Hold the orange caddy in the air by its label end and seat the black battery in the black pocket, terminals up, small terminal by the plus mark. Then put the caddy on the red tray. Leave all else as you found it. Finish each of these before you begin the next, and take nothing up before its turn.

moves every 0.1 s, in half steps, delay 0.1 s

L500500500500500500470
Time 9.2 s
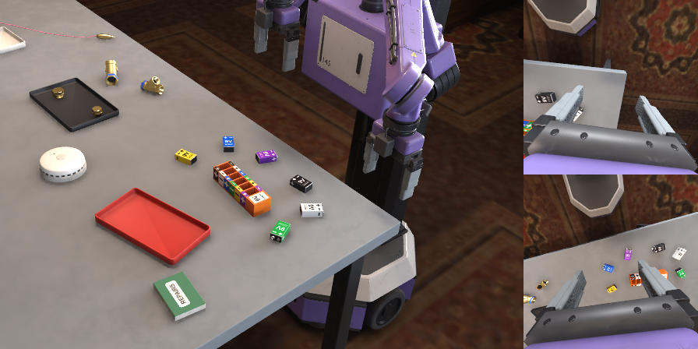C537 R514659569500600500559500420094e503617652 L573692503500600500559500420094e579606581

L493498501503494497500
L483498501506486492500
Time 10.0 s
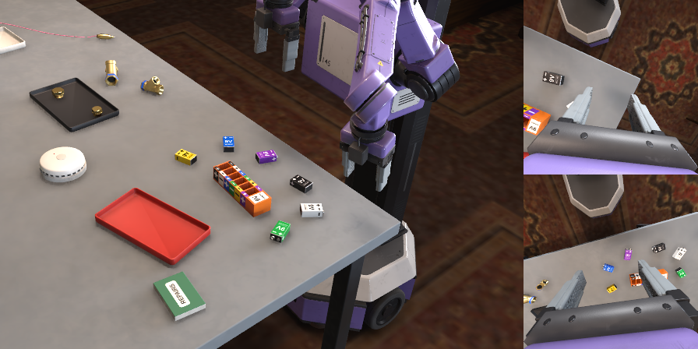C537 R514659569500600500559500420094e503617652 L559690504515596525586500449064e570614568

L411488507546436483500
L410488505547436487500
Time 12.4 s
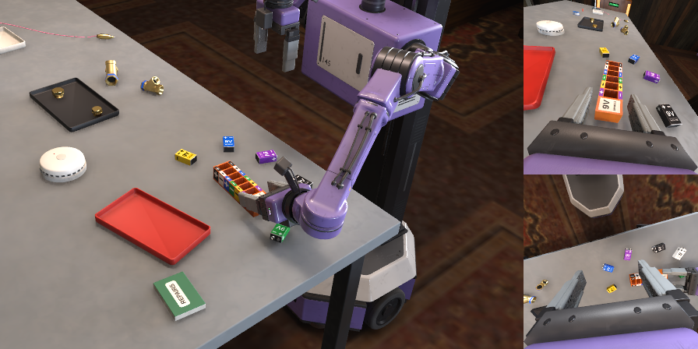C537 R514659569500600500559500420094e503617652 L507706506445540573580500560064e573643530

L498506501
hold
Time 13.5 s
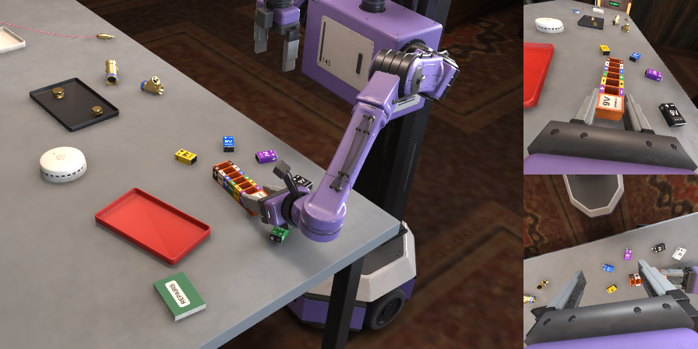C537 R514659569500600500559500420086e503617652 L507706506445540573580500560045e573643530

R500500500500500500460 L502440506e507464515
R501500502500502500486 L507424515
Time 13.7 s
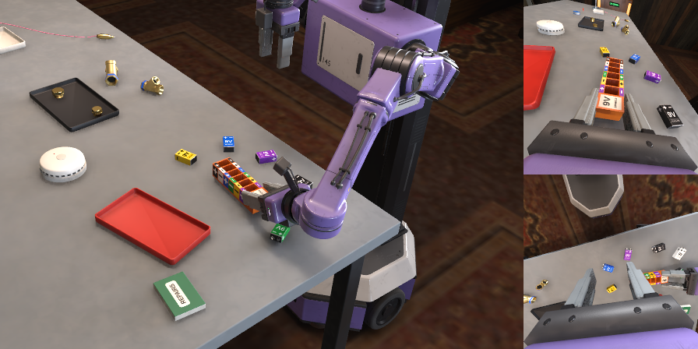C537 R514659569500600500559500420047e503617652 L507702506445540573580500560045e574641530

R499508496503508495500 L520422543
R498518488508520488500 L536432577
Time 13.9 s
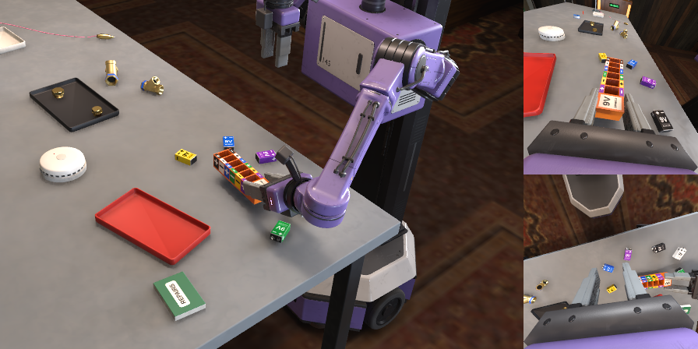C537 R514660569501600500558500419042e503617651 L508695508445540573580500560045e575635533

R498536476513534478500 L552454605e520396580
R499548467515548469500 L560472622e516404591
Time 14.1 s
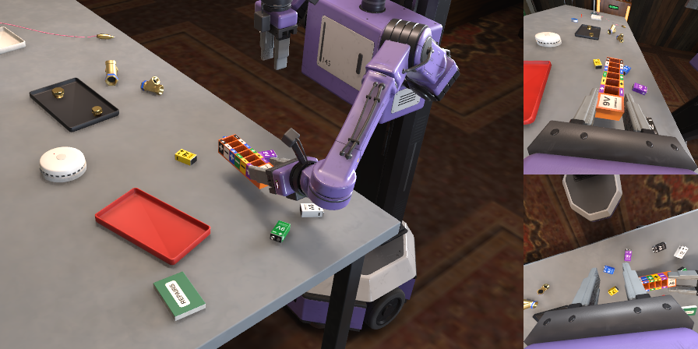C537 R514662568506600504552500414042e502619648 L512690516444540573580501561045e578626540

R496558459516556463500 L563486627e515416595
R495562454514562457500 L565492631e519428594
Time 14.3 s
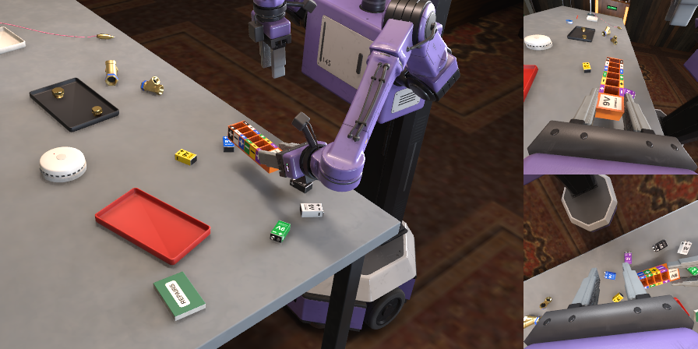C537 R514667564517598507537500407042e501624644 L517689527444540573579501561045e579618548

R496562449511562454500 L565494631e521436597
R497562447508564454500 L565492631502504499500e524444597
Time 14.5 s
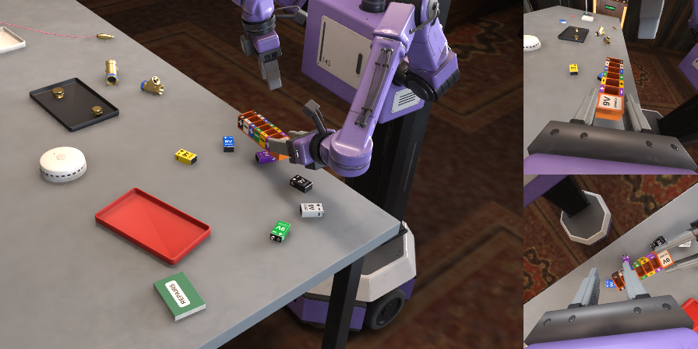C537 R513672560531595506520500402042e498630640 L522688538444540573579501561045e581612556

R502560443503564453500 L562492626e526452593
R508560438497564453500 L558494616e528460589
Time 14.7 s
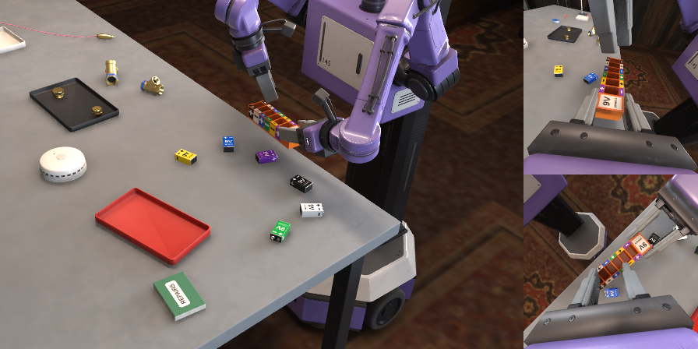C537 R513677555544590501501500400042e494636638 L527688548445540573580500560045e583608564

R520556431493564454500 L550496599e526470577
R536554425488566455500 L541498583500502500500
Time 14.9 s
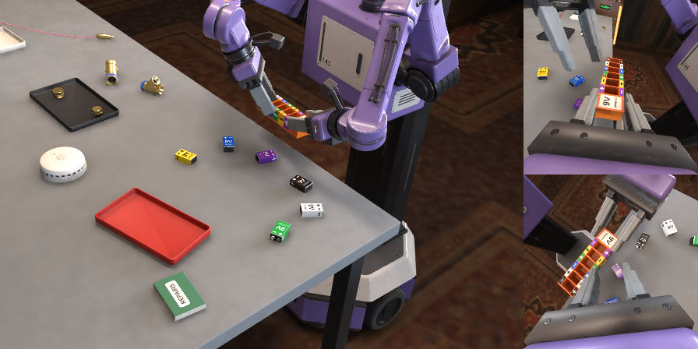C537 R514682550555583491483500401042e489642639 L532687557445540573580500560045e585605571

R555556417484566456500 L530498561
R570558412480564457500 L522498542
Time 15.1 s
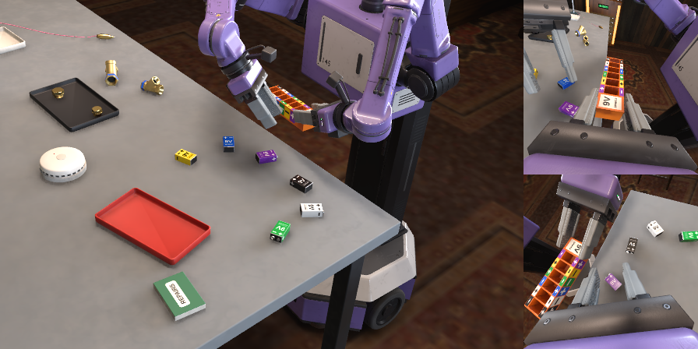C537 R518687543562575477465500406042e485648640 L535687563445541573580500560045e587604576

R562566419478558461500 L512498524
R546568433479552466500e468568514
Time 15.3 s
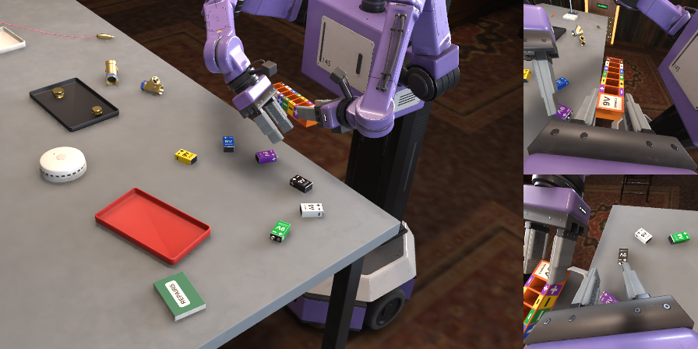C537 R524693536564566462449500414042e482654640 L536687566445541573580500560045e588603578

R527562454482538476500
R512546471487526485500
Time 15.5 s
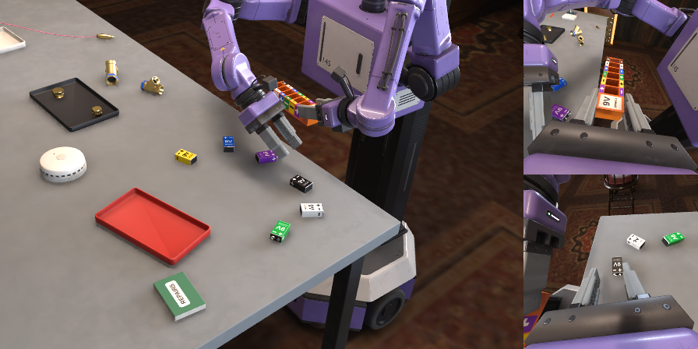C537 R527699531564559451439501421042e480659641 L536687566446541573580500560045e588603578

R506528485491516492500
hold
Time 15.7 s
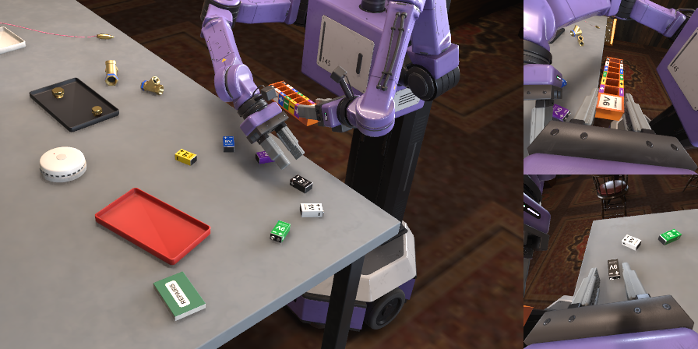C537 R527701530563556447435501424042e480661642 L536687566446541573580500559045e588603578

R500504497
hold
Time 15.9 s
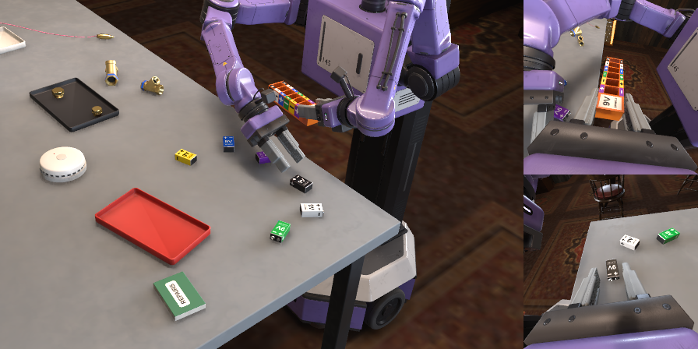C537 R528702529562555444433500425042e479662642 L536687566446541573580500559045e588603578

hold
R505520496
R508540491
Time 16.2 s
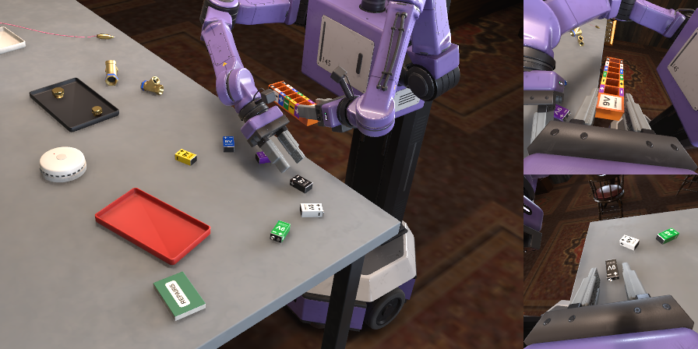C537 R528702529562554444433500426042e479663642 L536687566446541573580500559045e588603578

R511548488500502500500
R509542489
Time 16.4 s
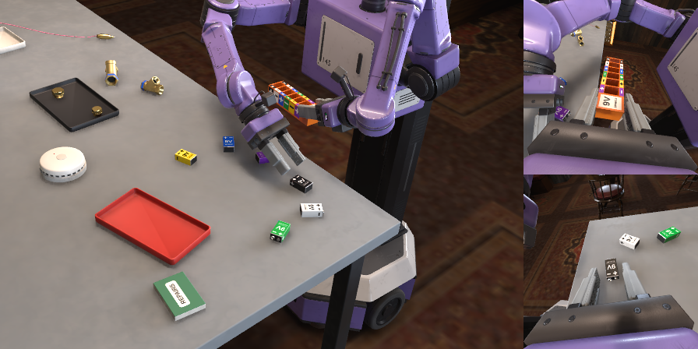C537 R528706528562554444433500425042e480665641 L536687566446541573580500559045e588603578

R508526494
R503514497
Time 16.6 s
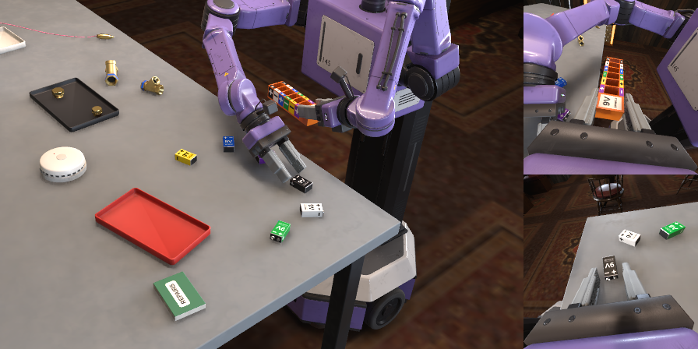C537 R529709527562554444433500426042e480667640 L536687566446541573580500559045e588603578

hold
R500502500
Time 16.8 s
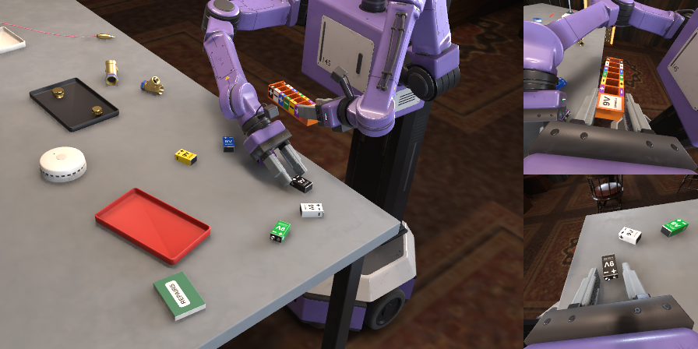C537 R529710527562554444433500426042e480667640 L536687566446541573580500559045e588603578

R500500500500500500470
hold
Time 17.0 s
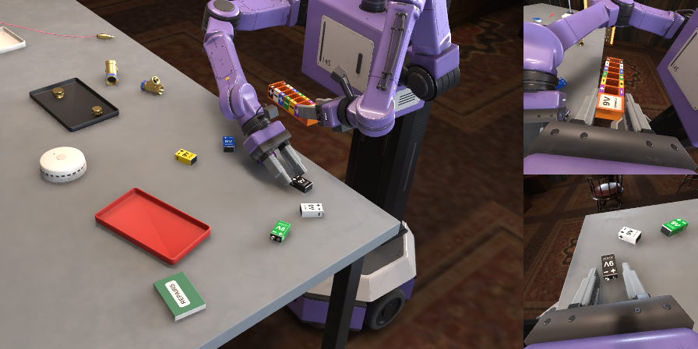C537 R529711527562554443433500426041e480667640 L536687566446541573580500559045e588603578

hold
hold
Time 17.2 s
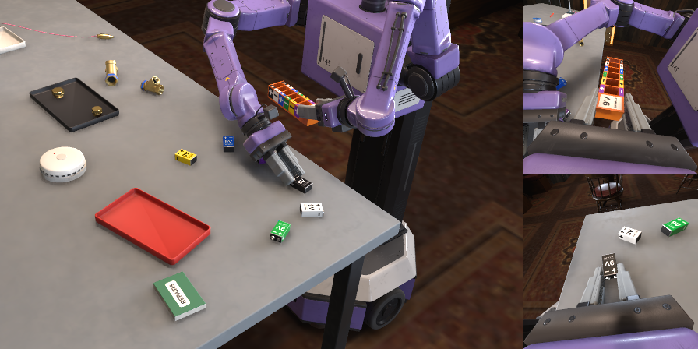C537 R529711527562554443433500426025e480667640 L536687566446541573580500559045e588603578

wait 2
R500478500
R500452500501500502500
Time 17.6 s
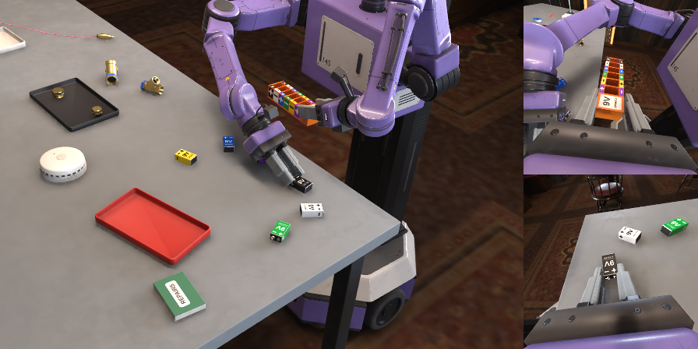C537 R529710527562554444433500426025e480667640 L536687566446541573580500559045e588603578

R500414500
R501386502503500503500e511426504
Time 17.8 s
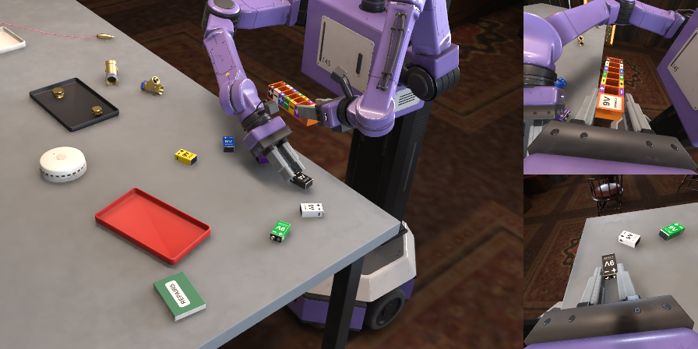C537 R529704527562555444433500426025e480663640 L536687566446541573580500559045e588603578

R501364502503500503500
R498352504502502506500
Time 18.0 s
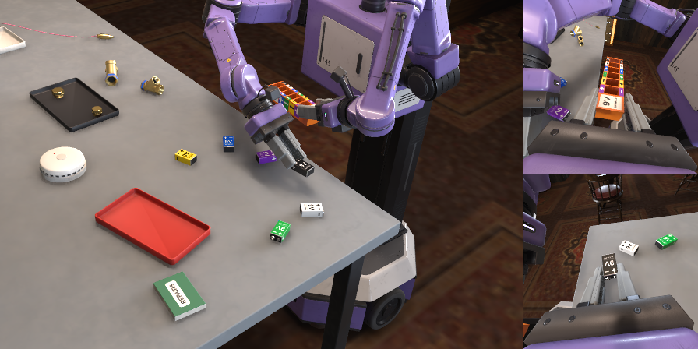C537 R529693527561556444432500426025e481656640 L536687566446540573580500559045e588603578

R491354518507502512500 L491500502
R480364538514504520500 L480500504
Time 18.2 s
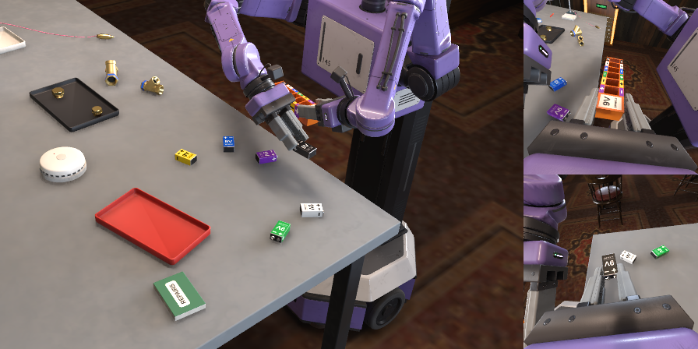C537 R529681528559558444432499427025e483649641 L536687566446540573580500559045e588603578

R458396572526508533500e531382550 L464500507
R439428604536512546500e535376567 L450498508
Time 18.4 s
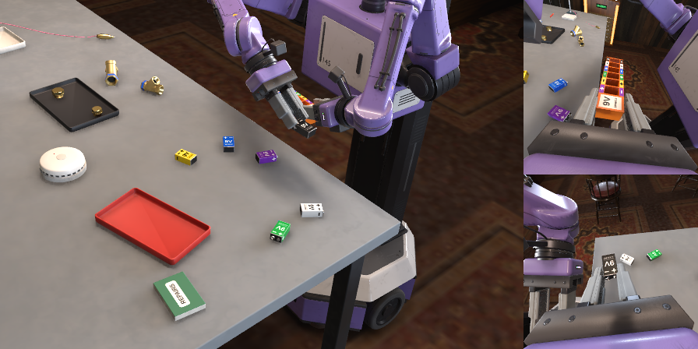C537 R526671532553566447431498428025e485640645 L533687566446541574581500559045e587603578

R424460627544514555500e540380579 L435498510
R417478640547516559500 L425498511
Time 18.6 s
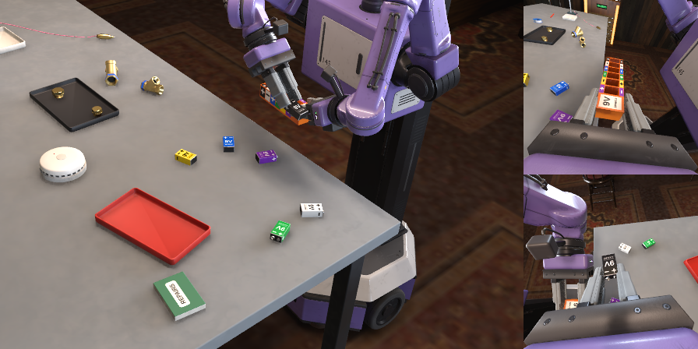C537 R520666542541578453428495430025e488629651 L529687567446541574581500559045e586604578

R414488646550518560500 L421500512e467514501
R412490647553520560500 L424500512e467514501
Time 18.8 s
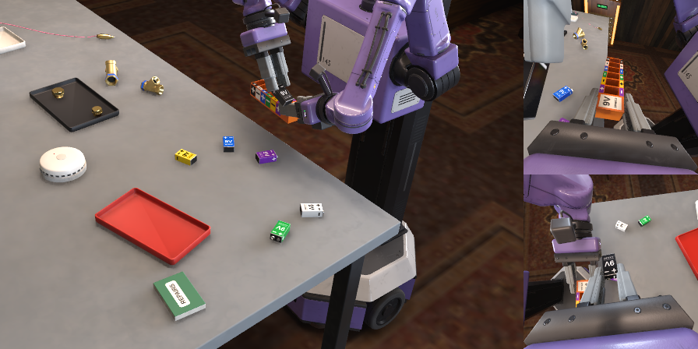C537 R513665554524590463426492433025e492621658 L522687568446541574581500559045e583605578

R411488648555522559500 L431500511e470514502
R413488649556522557500 L440498509
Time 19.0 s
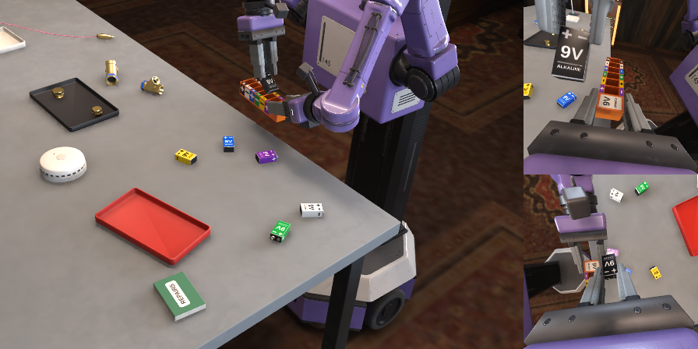C537 R506664567507597476424489436025e497615664 L516687569446541574581500559045e580606578

R418502642552522553500 L451500507
R426522630550522547500 L460498505e491506489
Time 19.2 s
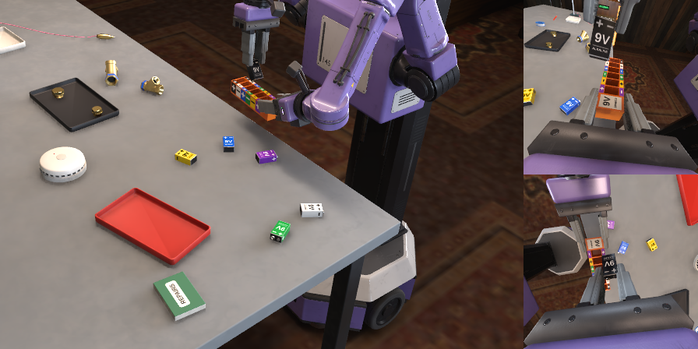C537 R501663576494599487422487439025e500612666 L512687570446541574581500559045e579607578

R440542606542518538500 L470500504e498504486
R455552580533514530500 L479500502e503500485
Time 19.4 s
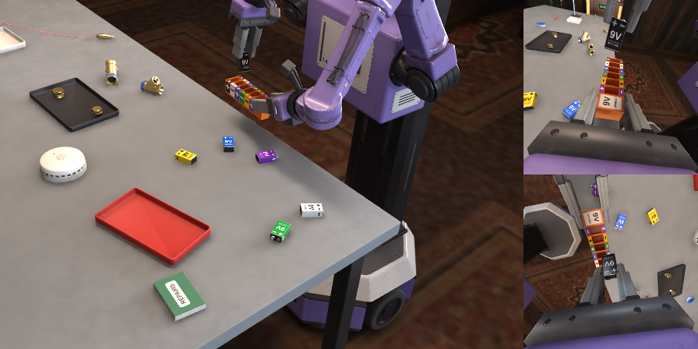C537 R494666589478598504420485442025e506608670 L508687570446541574581500559045e578607576

R471550553522508520500 Le504500489
R481540534515506511500 L494498500
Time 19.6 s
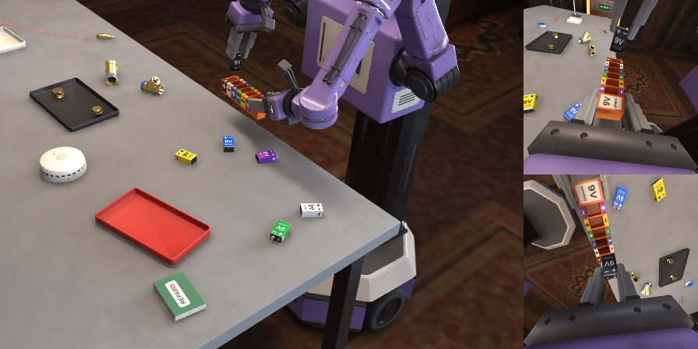C537 R491671594472595512419483444025e507607670 L507687570446541573580500559045e578607575

R490524519508502506500
hold
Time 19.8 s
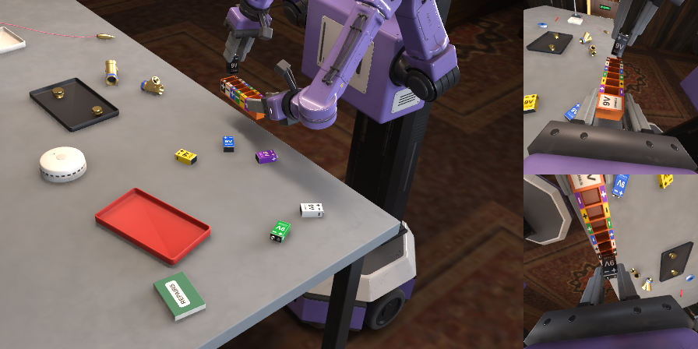C537 R490673596470594515419483444025e507607670 L507687570445540573580500560045e578607575

R500504503501500502500
R500502500
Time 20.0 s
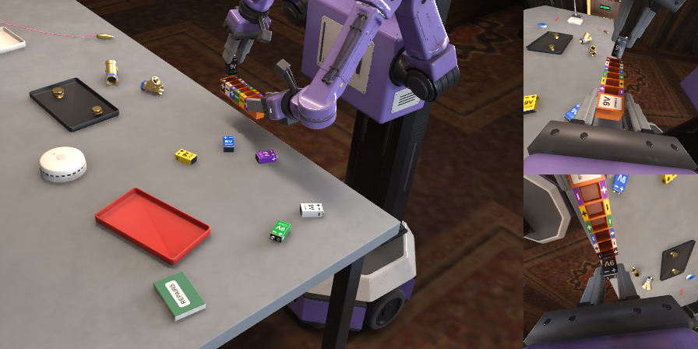C537 R490674596470594516419483444025e508607670 L506687570446541573580500560045e578607575

hold
hold
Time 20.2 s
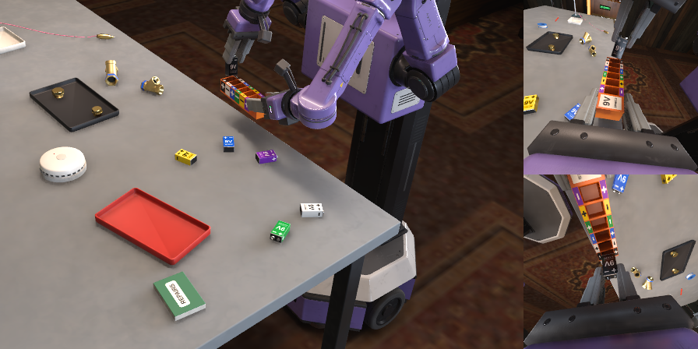C537 R490674596469594516419483444025e508607670 L507687570446540573580500560045e578607575

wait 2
R500504500498502501500
R499510498500504503500
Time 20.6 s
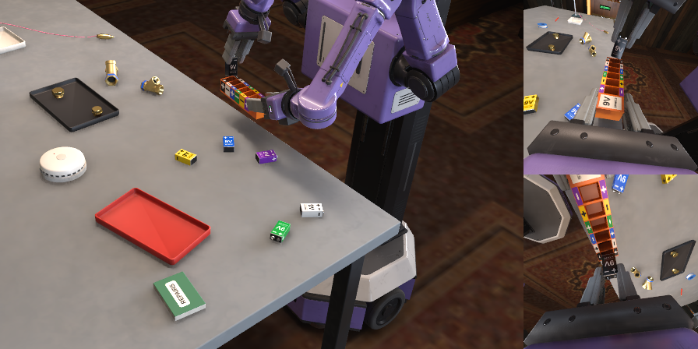C537 R490674596469594516419483444025e508607670 L507687570446541573580500559045e578607575

R500512500
R500512500
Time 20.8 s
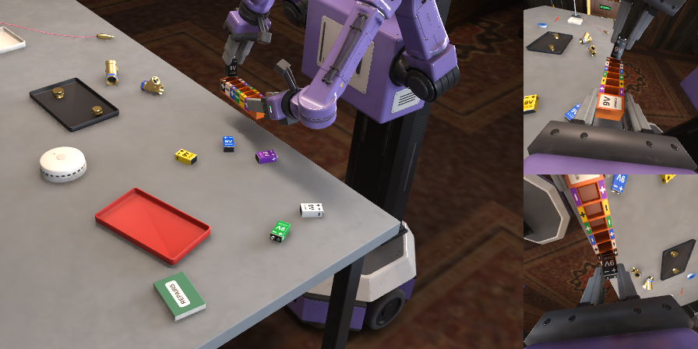C537 R490675596469594516418482445025e507607669 L507687570446541573580500559045e578607575

R501508504
R501504507
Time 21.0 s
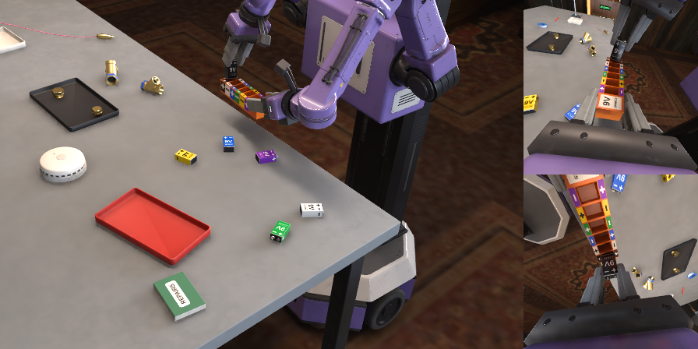C537 R490676596469594516418482445025e507607669 L507687570446541573580500559045e578607575

R502502506503500500500e509496498
R501500502508500501500
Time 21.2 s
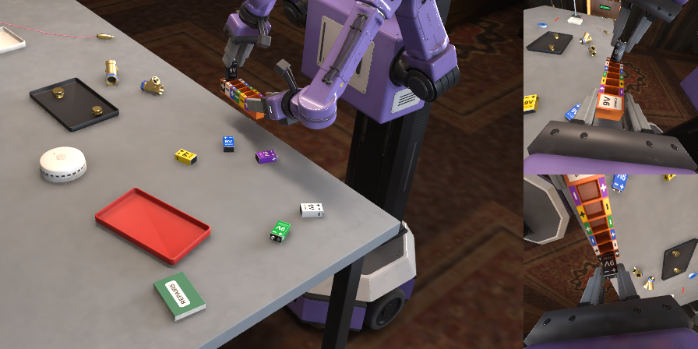C537 R490676597469593517418482445025e507607670 L507687571446541573580500559045e578607575

R502504496517500501500
R502506490524500501500
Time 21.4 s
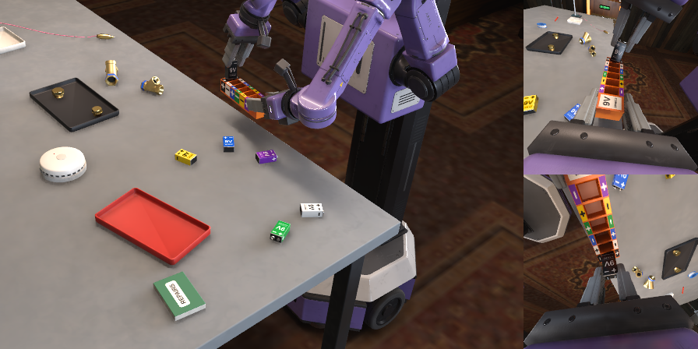C537 R490676597468593520418484445025e509607667 L507687571446541574581500559045e578607575

R501510489530500501500
R500510487533500501500
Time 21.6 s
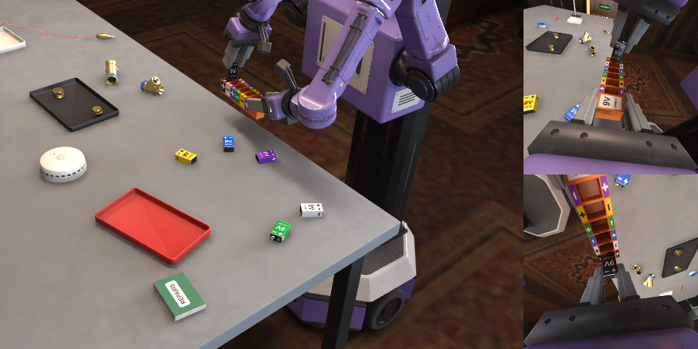C537 R490677596468591528418489444025e511608662 L507687571446541573581500559045e578607575

R501512489533500501500
R501512489530500501500
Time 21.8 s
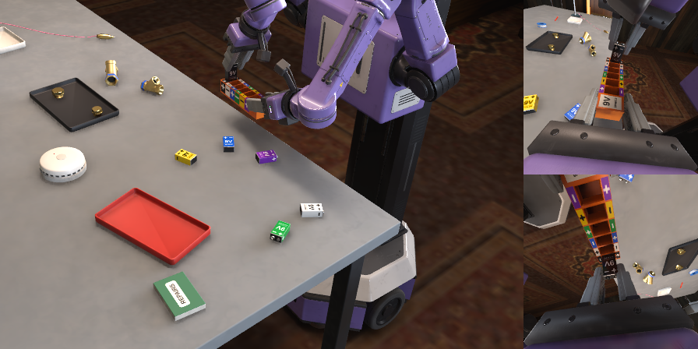C537 R490678595468587537418494443025e513609656 L507687571446541573580500559045e578607575

R502516493520500502500
R502520496511500501500
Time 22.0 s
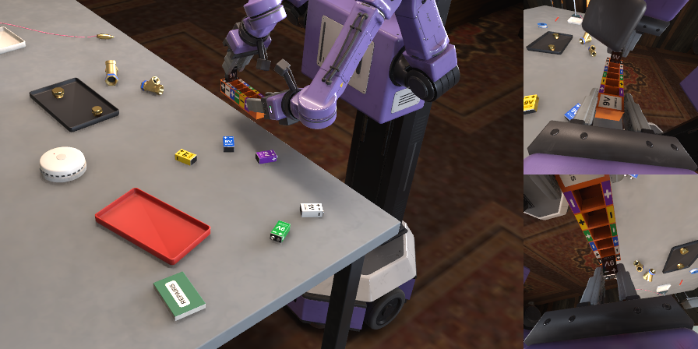C537 R490679594468584543418498443025e515611651 L507687570446541573580500559045e578607575

R500522500
R500522500
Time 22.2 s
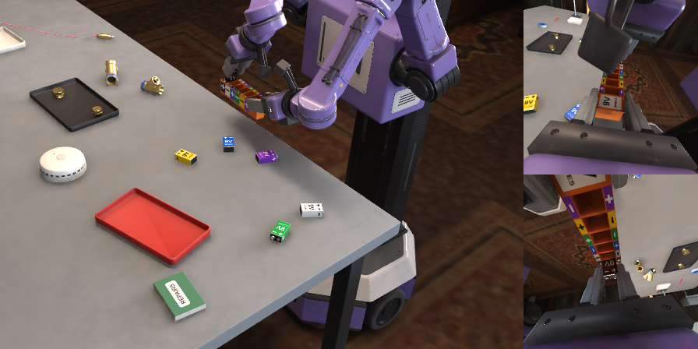C537 R490681594468583545418499443025e515612649 L507687570446541574580500559045e578607575

R500520500
R500514500
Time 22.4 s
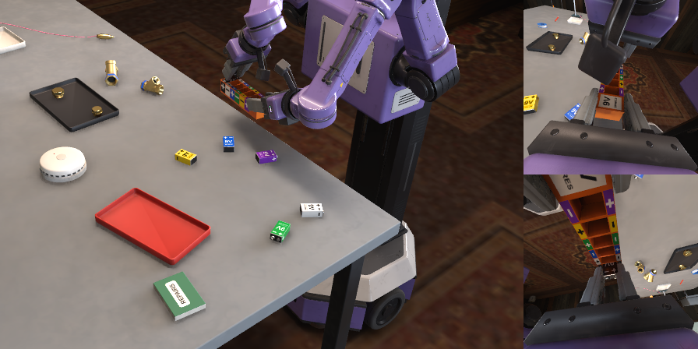C537 R490683594468583545418499443025e514613649 L507687570446541573580500559045e578607575

R500508500
hold
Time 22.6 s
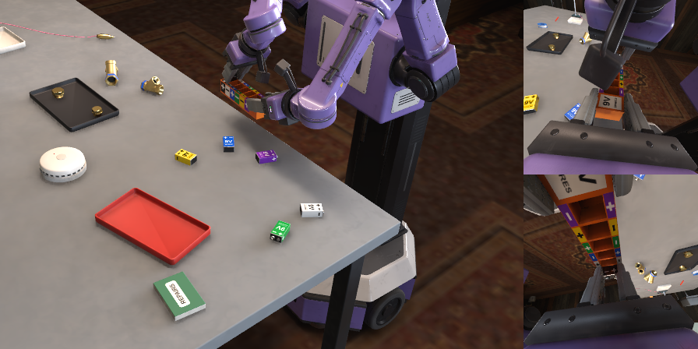C537 R490684594468583545418499443025e514613649 L507687570446541573580500559045e578607575

hold
hold
R500500500500500500513
